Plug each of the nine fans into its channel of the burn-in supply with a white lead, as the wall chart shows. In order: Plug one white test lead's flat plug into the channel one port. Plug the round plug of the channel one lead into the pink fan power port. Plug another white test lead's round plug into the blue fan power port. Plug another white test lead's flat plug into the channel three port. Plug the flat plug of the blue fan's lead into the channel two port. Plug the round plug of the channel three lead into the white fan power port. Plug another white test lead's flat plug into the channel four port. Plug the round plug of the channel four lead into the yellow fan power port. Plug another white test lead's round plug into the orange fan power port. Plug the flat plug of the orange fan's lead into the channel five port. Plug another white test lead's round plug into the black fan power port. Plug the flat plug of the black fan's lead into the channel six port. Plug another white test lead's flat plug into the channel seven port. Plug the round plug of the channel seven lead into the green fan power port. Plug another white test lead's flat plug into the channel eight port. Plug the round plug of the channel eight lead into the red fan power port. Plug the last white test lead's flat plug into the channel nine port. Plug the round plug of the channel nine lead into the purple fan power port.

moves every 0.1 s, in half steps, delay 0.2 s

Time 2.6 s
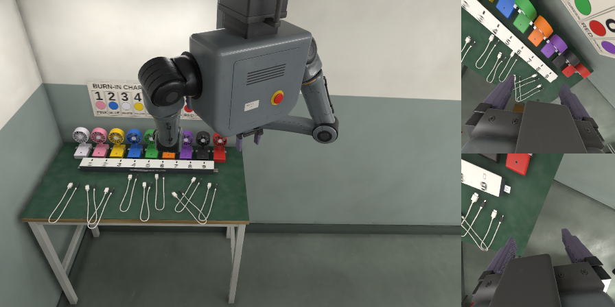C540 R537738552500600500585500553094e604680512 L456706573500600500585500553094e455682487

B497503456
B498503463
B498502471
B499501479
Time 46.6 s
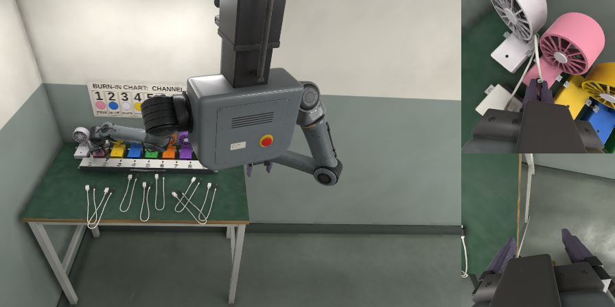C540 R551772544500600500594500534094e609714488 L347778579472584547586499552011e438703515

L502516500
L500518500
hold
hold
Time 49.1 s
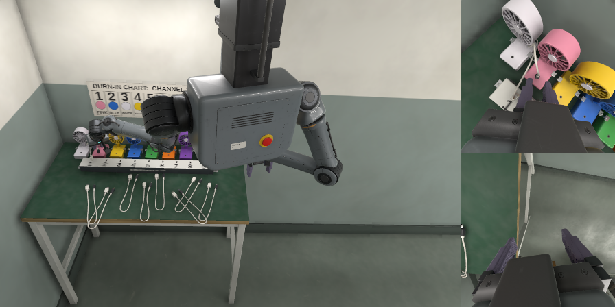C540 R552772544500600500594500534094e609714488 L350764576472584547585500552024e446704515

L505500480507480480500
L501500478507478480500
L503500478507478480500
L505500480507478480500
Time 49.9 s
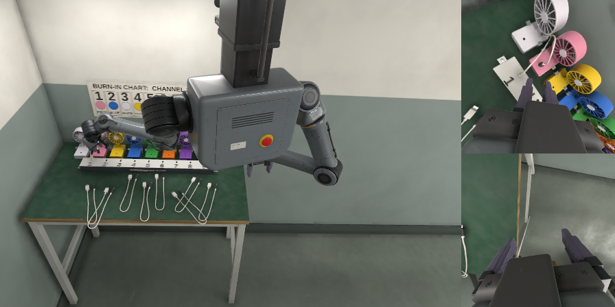C540 R552772544500600500594500534094e609714488 L352761566482585549563472572024e446702518

L503500480507478480500
L503500480507478480500
L505500482507478478500
L503500482507478480500
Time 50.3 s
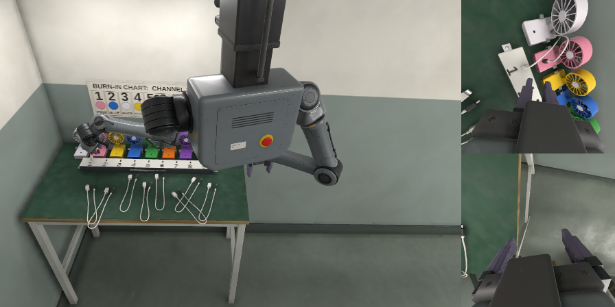C540 R552772543500600500594500534094e609714488 L353760562486584552547460579024e445701519

L501500482507480480500
L503500482509480478500
L501498482509478480500
L501498482507478480500
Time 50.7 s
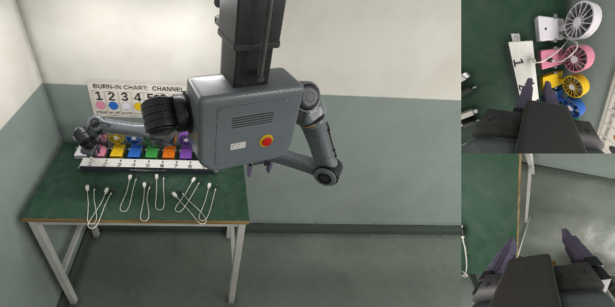C540 R552772544500600500594500534094e609714488 L354760558490583555526449582024e443700519

L503500482507478480500
L503502482507478480500
L501500484507478478500
L501500486509478478500
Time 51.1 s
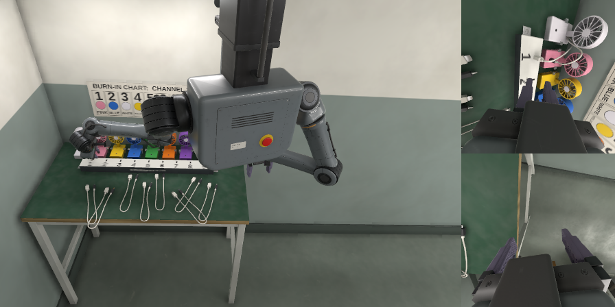C540 R551772544500600500594500534094e609714488 L355760553494580559500441580024e441699519

L499500484509478480500
L501498486507480480500
L501498486507480480500
L502500488507482484500
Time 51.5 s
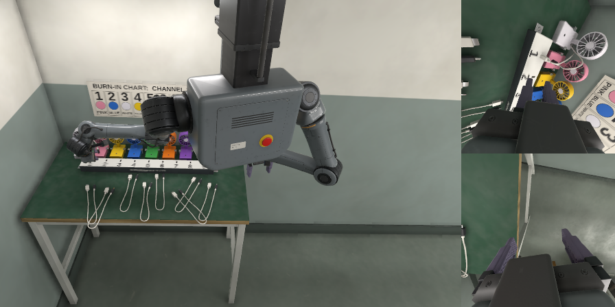C540 R551772544500600500594500534094e609714488 L355760550496577564476437574024e438699519

L500500492504488490500
L500500496502494494500
hold
L500502500
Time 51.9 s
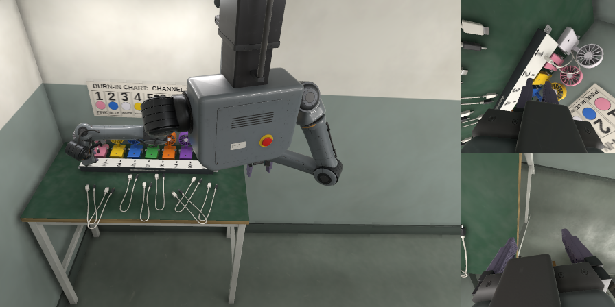C540 R552772544500600500594500534094e609714488 L355760547497574567459438567024e436699519

hold
L500500500
R500506500e500506500 L500498500
R500514500e500514500 Le498522492
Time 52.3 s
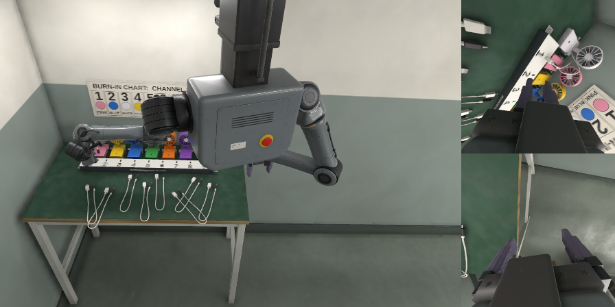C540 R552772544500600500594500534094e609714488 L355760547497574567458438566024e436698519

R500522500e500522500 Le499536486
R500528500e500528500 Le501548480
R500532500e502532502 Le501556474
R500534500e502534502 Le501558472
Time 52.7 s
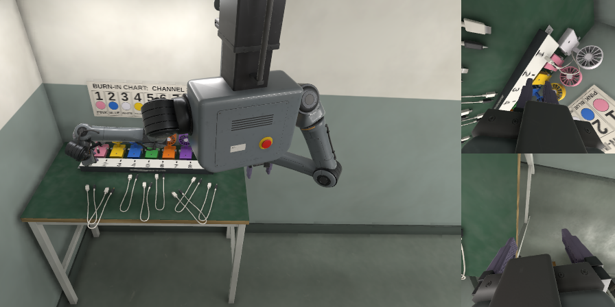C540 R551775544500600500594500534094e609717488 L355760547497574567458438567024e436703517

R500530500e500530502 Le499552474
R500524500e500524500 Le497540478
R500516500e500516500 L500502500e497526486
R500508500 Le500512494
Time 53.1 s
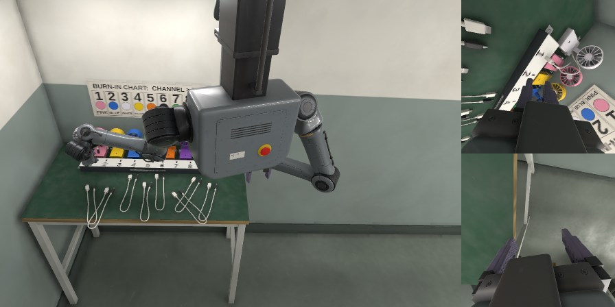C540 R552782544500600500594500534094e609724488 L355760547497574567458438567024e436715512

hold
hold
hold
L498500500
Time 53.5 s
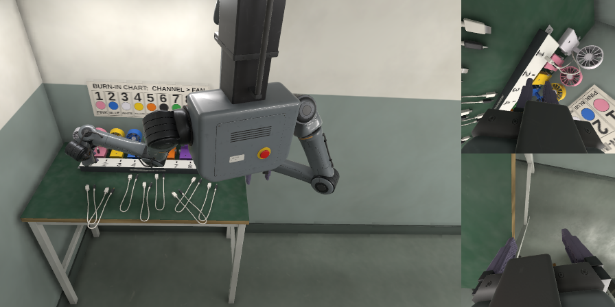C540 R552784544500600500594500534094e610726489 L355760547497574567458438567024e436719510

L496500498 B499499499
L494500498 B498498498
L492500498 B497498497
L490500496500498500500 B496498497
L486500495 B495497496
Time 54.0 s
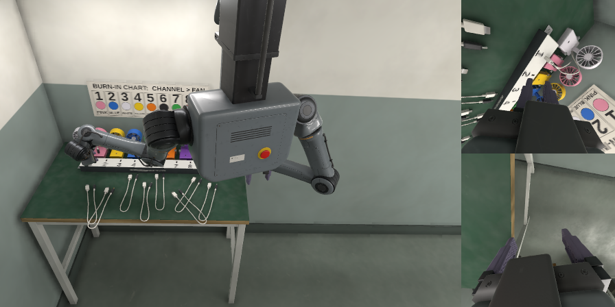C540 R552784543500600500594500534094e610726488 L355760547497574567458438567024e435719510

L484500497500498500500 B495496495
L482500497 B494495495
L480500497500498500500 B493495494
L478500493500496500500 B493494493
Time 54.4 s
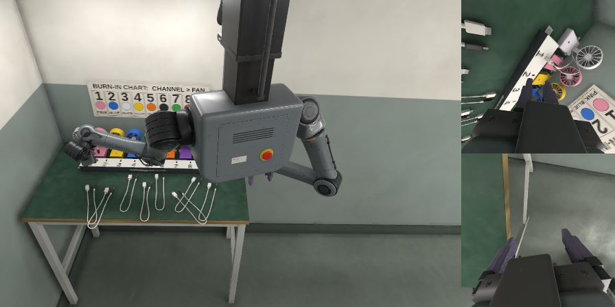C540 R555785541500600500594500533094e612726485 L355760547497574567458438567024e435717510

L476500494500496500500 B492494493
L474502494 B491494492
L471500492500496500500 B491493491
L469500490 B490492491
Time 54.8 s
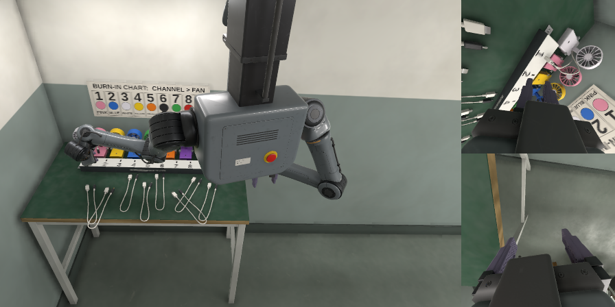C540 R560784538500600500595500531094e616726481 L355760547498574567458438566024e436715511

L469500493498496500500 B489492491
L467500491498496500500 B489492490
L465500492500496500500 B489492489
L463498492500494502500 B488491489
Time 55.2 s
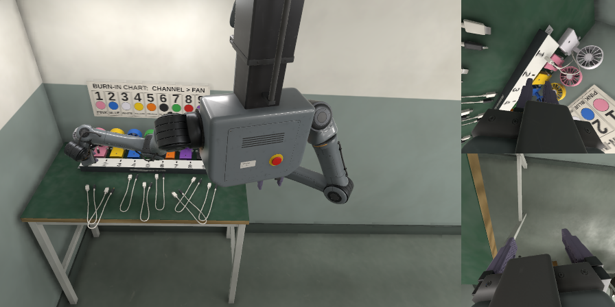C540 R567784534500600500596500528094e621726475 L355760547498574567458438567024e436711511

L463500490500494502500 B488491489
L463502491500496500500 B488491489
L460500491500496500500 B487490488
L458498490500494500500 B486490488
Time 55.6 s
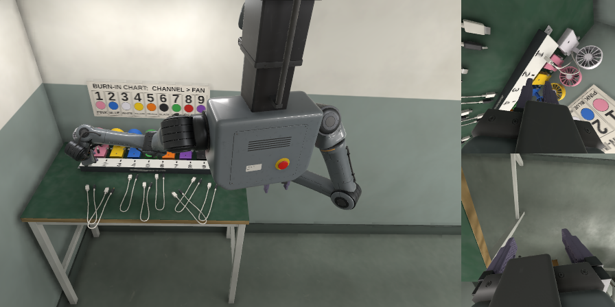C540 R574784529500600500597500525094e626726468 L355760547497574567458438567024e437707512

L462500488500494500500 B487490488
L460500488500496500500 B487490488
L460498491500496500500 B487490488
L460498491500494500500 B486490488
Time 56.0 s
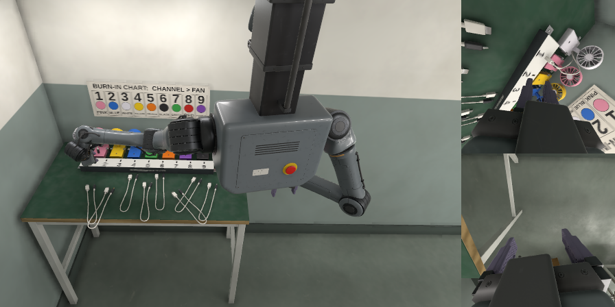C540 R582784522500600500598500521094e632726460 L355760547498574567458438567024e437703510

L461500489500494500500 B486490488
L461502490498494502500 B487491488
L459500490 B487491488
L459498493500496500500 B487491488
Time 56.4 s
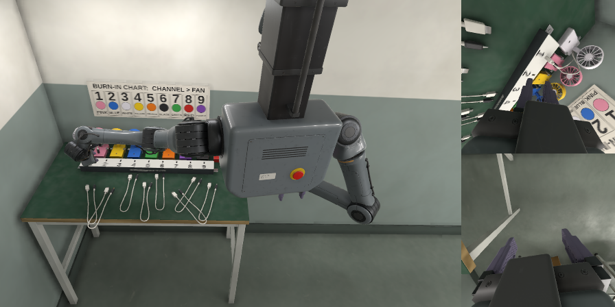C540 R590784515500600500598500518094e638726451 L355760547498574567458438567024e437698507

L462500488500494500500 B487490488
L465500490500494500500 B488490489
L465500492500496500500 B488491489
L463498493500496500500 B489492489
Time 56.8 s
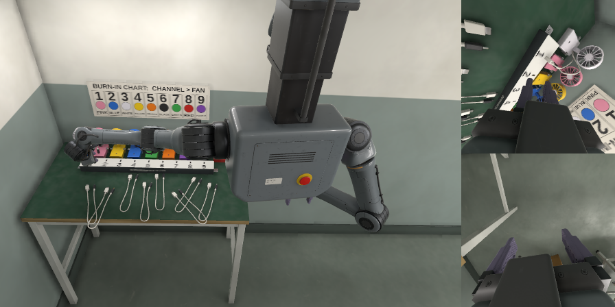C540 R598784508500600500599500514094e643726442 L355760547498574567458438567024e437695504

L464498491500496500500 B489492490
L469500492501496502500 B489492491
L471500494500496500500 B490493491
L473500493500496500500 B491493491
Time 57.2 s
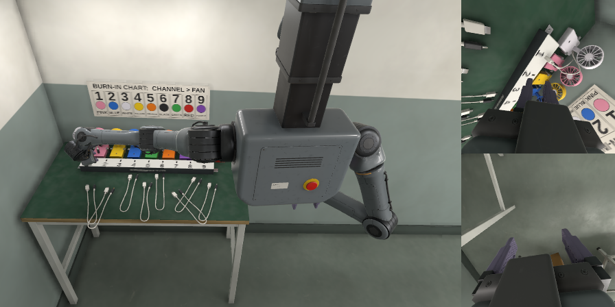C540 R604784502500600500599500511094e647726435 L355760547498574567458439567024e436691499

L471498494501496502500e473484481 B491493492
L475500493500496500500e473484481 B492494493
L477500493 B493495493
L479500494500498500500 B493495493
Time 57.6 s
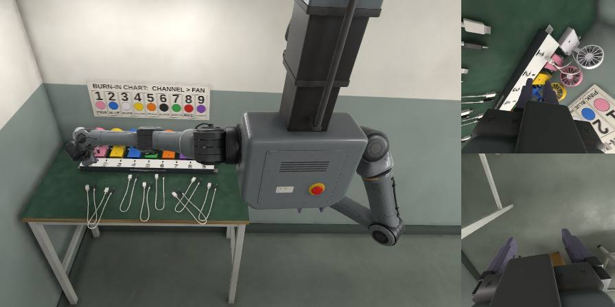C540 R610784497500600500600500508094e651726428 L355760547498574567459438567024e436688494

L482498496 B494495494
L486500496500498500500 B495496496
L487500498 B495497496
L487498498501498502500 B496497497
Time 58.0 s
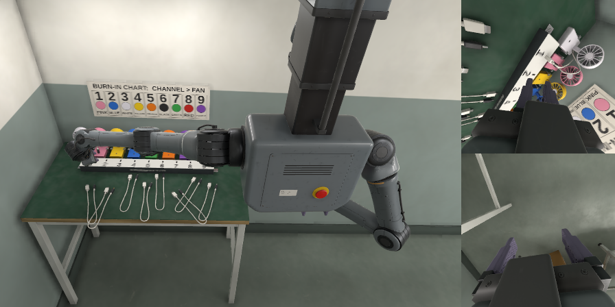C540 R613784493500600500600500506094e653727423 L356760547498574567459438567024e434686489

L490500497 B497498498
B498499498
L496500501
L496498499500498500500
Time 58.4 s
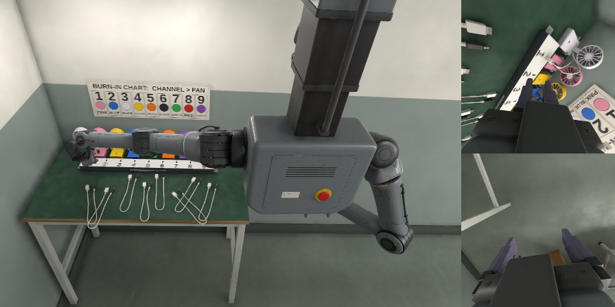C540 R615784491500600500600500505094e654727421 L356760547498574567459438567024e434685486

hold
hold
hold
hold
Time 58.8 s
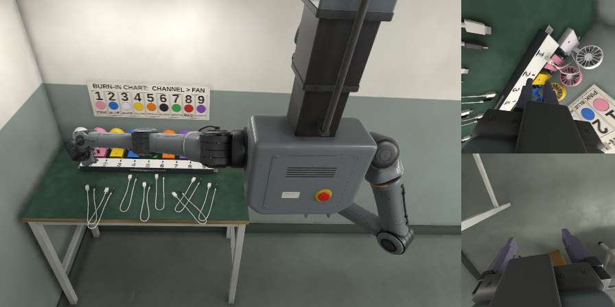C540 R615784490500600500600500505094e655727420 L355760547497574567458438567024e434685486

hold
Le515518507
Le527534511
Le528536507
Le522534501
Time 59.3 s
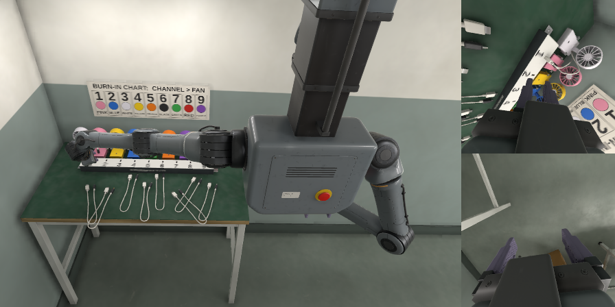C540 R615784490500600500600500505094e654726420 L355759547497574567458438567024e435687486

Le518532496
Le514528491
Le508524487
Le503520484
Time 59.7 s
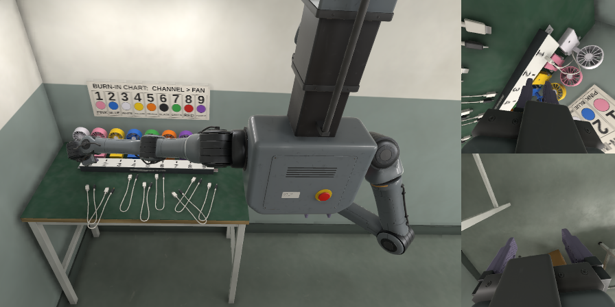C540 R616785490500600500600500505094e655727420 L355760547497574567458438567024e440694487

Le498518482
Le495512480
hold
hold
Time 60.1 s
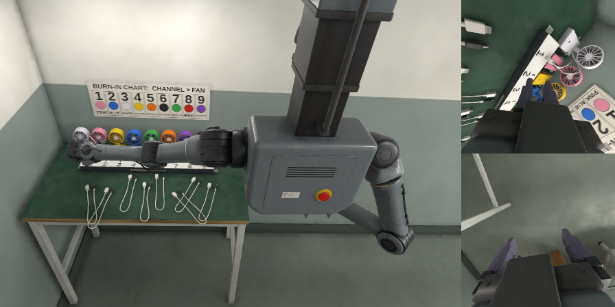C540 R616784490500600500600500505094e655727420 L355760547497574567458439567024e441699483

hold
L501500496502496495500
L501500491505490490500
L502500489505484485500
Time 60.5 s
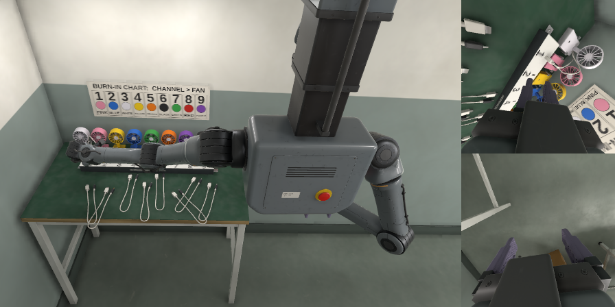C540 R616784490500600500600500505094e654726420 L355760547497574567458438567024e440699482

L504502486507480483500
L503504484508478480500
L502504482508478480500
L502504482508478480500
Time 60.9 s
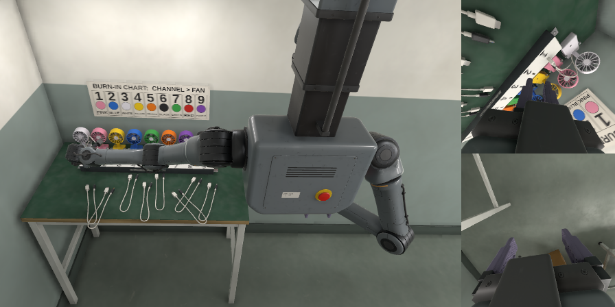C540 R616784490500600500600500505094e654726420 L356760545497571570445441558024e443701483

L502506482510478480500
L500508483508478480500
L500508483507478478500
L500508483508478480500
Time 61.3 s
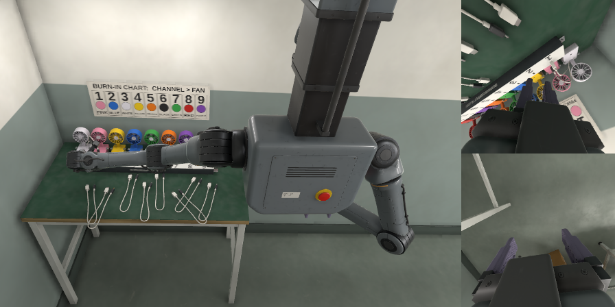C540 R616784490500600500600500505094e654726420 L356761541496567574427447543024e445702485

L500510483508478480500
L502512482508478480500
L500512483508478480500
L501514485508480480500
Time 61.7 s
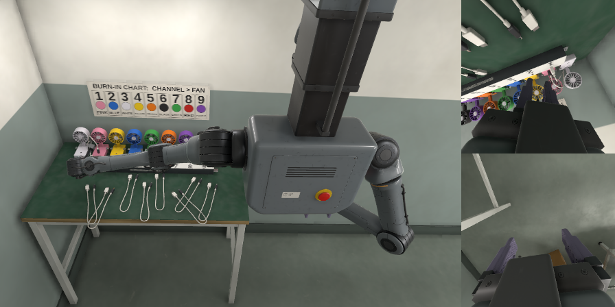C540 R616784490500600500600500505094e654726420 L356763537493563577413458526024e447702487

L500514483508480480500
L500516481508478480500
L502520482508478480500
L502522482508478480500
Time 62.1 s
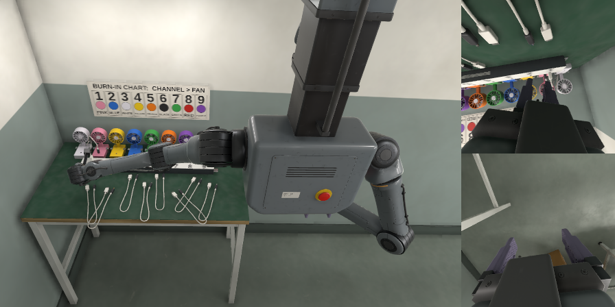C540 R616784490500600500600500505094e654726420 L356766533489559580405471509024e447702487

L500522483508478480500
L500528481507478478500
L500536483508480480500
L501538485507482485500
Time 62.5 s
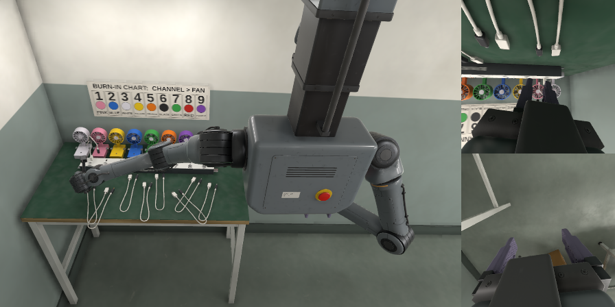C540 R616784490500600500600500505094e654726420 L357770529484556581401486490024e448702488

L502532489505488490500
L500518494502494493500
L499504498499498498500
hold
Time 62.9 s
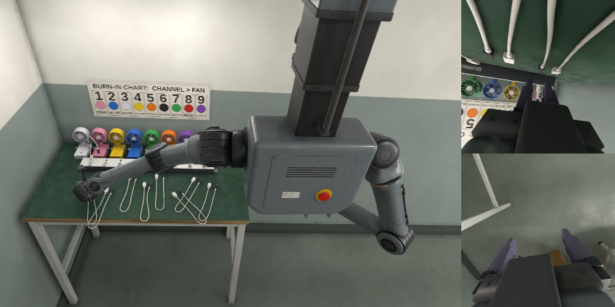C540 R616784490500600500600500505094e654726420 L357777526481554582402498478024e446703485

hold
L500512500
L497522499
L497524497
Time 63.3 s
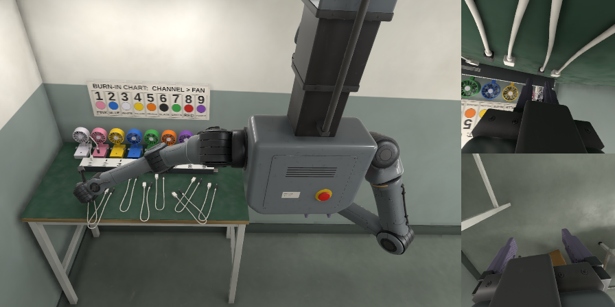C540 R616784490500600500600500505094e654726420 L357779525480554582403500476024e446703485

L499524498500502500500
hold
L499504498
hold
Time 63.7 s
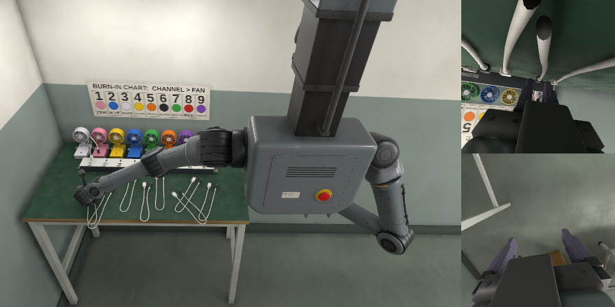C540 R616784490500600500600500505094e654726420 L356783525480554582403500477024e443704479

hold
L500500500498500501476
hold
hold
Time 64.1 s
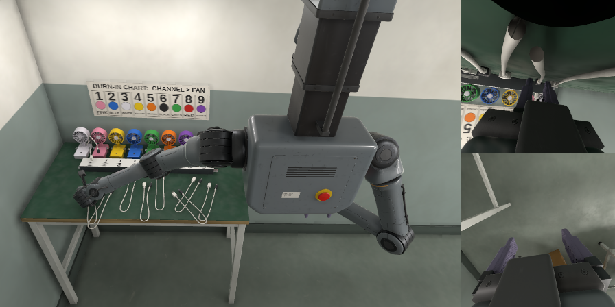C540 R616784490500600500600500505094e654726420 L356784525481554582403500477024e442705479

hold
hold
hold
hold
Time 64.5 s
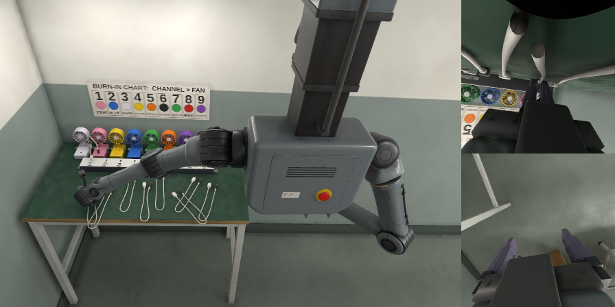C540 R616784490500600500600500505094e654726420 L356784525481555582403499477011e443705479

hold
L499486503495504498500
L499474504489508498500
L504464511482512498500
L519462517480512497500
L550464527478510497500
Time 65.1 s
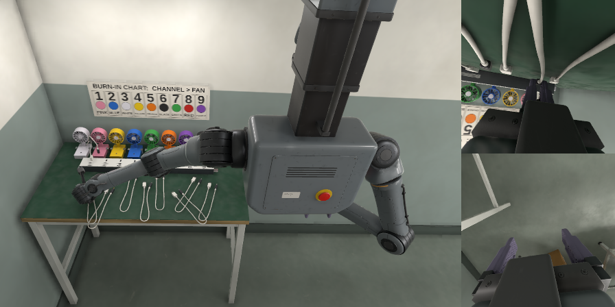C540 R616784490500600500600500505094e654726420 L356782525484558580402499480011e443704481

L580468533478508497500e597530557
L594472539478506497500
L589478536478506497500
L563484533479512501500
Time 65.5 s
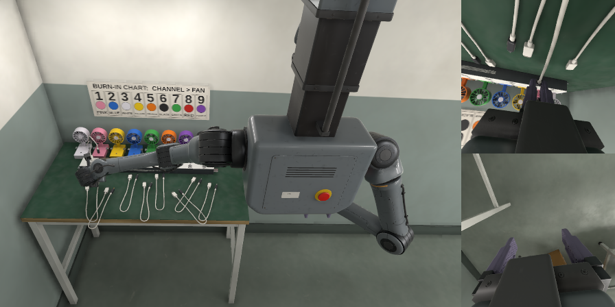C540 R615785490500600500600500505094e655726420 L366773531491571569401499488011e457706492

L539490531480518505500
L525492527479520507500
L523494528480522509500
L520494531482522509500
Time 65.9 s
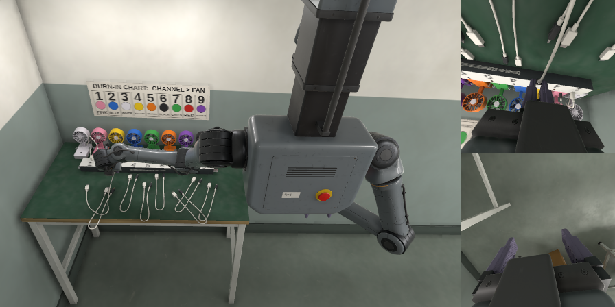C540 R616784490500600500600500505094e655726421 L381769538495582557400496497011e471713493

L518494532482522509500
L515492531480522509500
L514492529481524511500
L514494529482524510500
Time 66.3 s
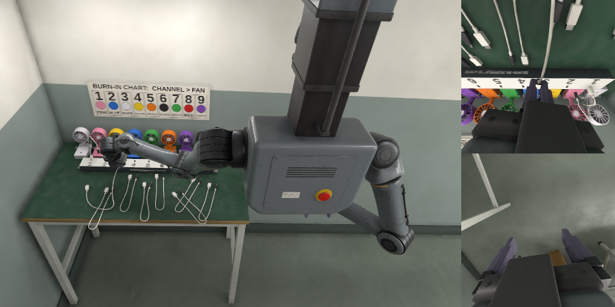C540 R616784490500600500600500505094e655727420 L386768545498589545402490515011e470716490

L513496529482522509500
L511494530480522509500
L508492529481524511500
L507494527482524510500
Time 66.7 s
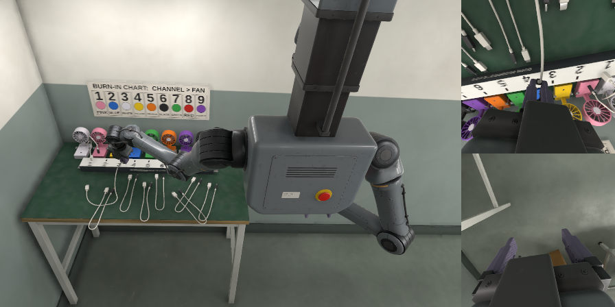C540 R616784490500600500600500505094e655727420 L389767552497595531407486534011e466715488

L509494526482522509500
L507494527482522509500
L505494526482522510500
L504496522481522511500
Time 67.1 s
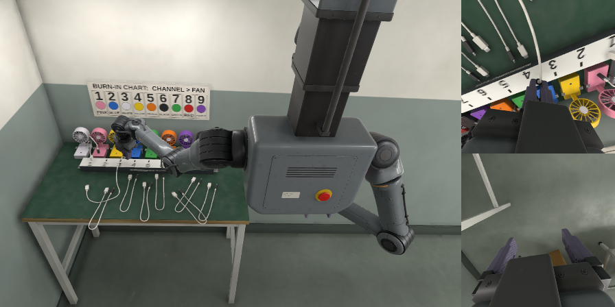C540 R616784490500600500600500505094e655727420 L391765558494598517416486552011e461710490

L505496520481524511500
L505496520482524509500
L504496518482522509500
L503496516481522511500
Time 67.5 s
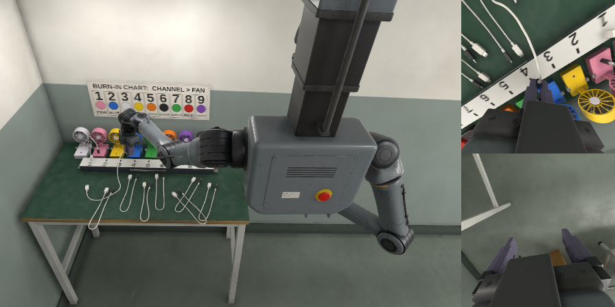C540 R616784490500600500600500505094e655727420 L392764563487599503428488568011e457704494

L503498514481522511500
L501498510482522509500
L501496508482524510500
L503498508491526510500
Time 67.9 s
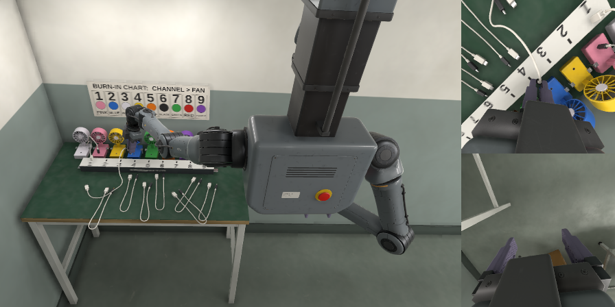C540 R616784490500600500600500505094e655727420 L393764567479597491442495581011e455697499

L505500509498530505500
L505502507501532504500
L503502508502530506500
L503502508502530506500
